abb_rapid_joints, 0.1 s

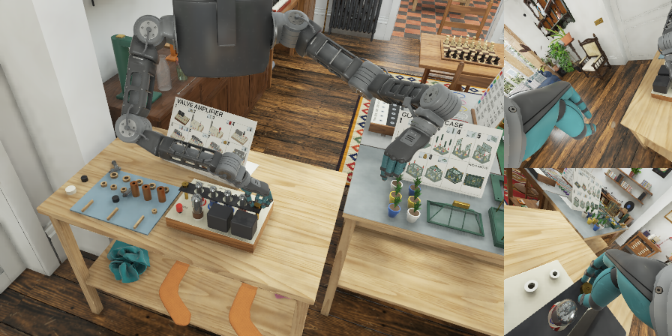R joints 33 20 -72 90 54 -50 -28, 381 75 954, 0 0 -100, 9 100 0, 24, tips 16 27 124, 25 64 125, 6 67 126, -10 43 55. L joints 61 42 -30 61 84 -89 -54, 652 371 1289, 2 -5 -100, -49 87 -5, 4, tips 15 -33 124, 16 -61 125, 7 -43 74, -10 -40 66. Torso joints 597. Base. Camera 1348 -143 1936, -76 15 -63, 17 98 3
T_ROB_R: MoveAbsJ [32.8,20.4,-72.1,90.3,54.0,-49.7,-27.8], vmax, fine, tool0;
T_ROB_R: g_MoveTo 23.9;
T_ROB_R: Set_thumb [16.1,26.6,124.4];
T_ROB_R: Set_index [24.9,64.0,124.7];
T_ROB_R: Set_middle [6.5,67.2,125.8];
T_ROB_R: Set_ring [-10.0,42.9,55.3];
T_ROB_L: MoveAbsJ [61.4,41.9,-29.8,60.6,84.0,-88.9,-54.4], vmax, fine, tool0;
T_ROB_L: g_MoveTo 4.4;
T_ROB_L: Set_thumb [15.0,-32.7,124.0];
T_ROB_L: Set_index [15.8,-60.8,125.3];
T_ROB_L: Set_middle [6.6,-43.3,74.0];
T_ROB_L: Set_ring [-10.0,-40.1,65.8];
Set_torso [596.8];
Set_base [0.0,0.0,0.0];

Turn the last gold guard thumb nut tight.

T_ROB_R: MoveAbsJ [32.7,20.4,-72.0,90.3,53.9,-49.7,-27.6], vmax, fine, tool0;
T_ROB_R: g_MoveTo 40.8;
T_ROB_R: Set_thumb [15.1,18.6,124.4];
T_ROB_R: Set_index [23.9,74.0,125.7];
T_ROB_R: Set_middle [6.5,74.2,125.8];
T_ROB_R: Set_ring [-10.0,41.9,60.3];
T_ROB_L: g_MoveTo 5.0;
T_ROB_L: Set_thumb [15.1,-33.1,124.1];
T_ROB_L: Set_index [15.2,-60.0,125.4];
T_ROB_L: Set_middle [6.6,-43.2,74.0];
T_ROB_L: Set_ring [-10.0,-40.2,65.8];
Set_base [0.1,0.2,0.0];
